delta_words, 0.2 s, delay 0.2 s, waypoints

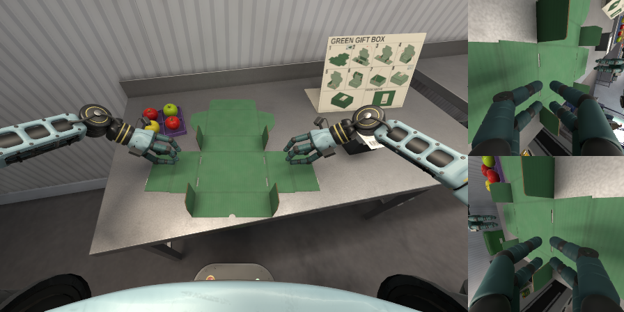R 186 468 340, -73 68 1, 68 73 0, 10, tips 19 -13 131, 19 13 131, -19 13 131, -19 -13 131. L -197 467 340, 73 68 1, 68 -73 0, 9, tips 19 13 131, 19 -13 131, -19 -13 131, -19 13 131. Base. Head 0 54. Camera 559, 0 81 58, 100 0 0

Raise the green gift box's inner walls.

R right 122 down 34 near 12 tipaway 0 open 1t500500500i500500499m500500500r500500500 L left 122 down 36 near 10 tipaway 0 open 1t500501499i500499500m500501500r500501500 B500501500 E504500
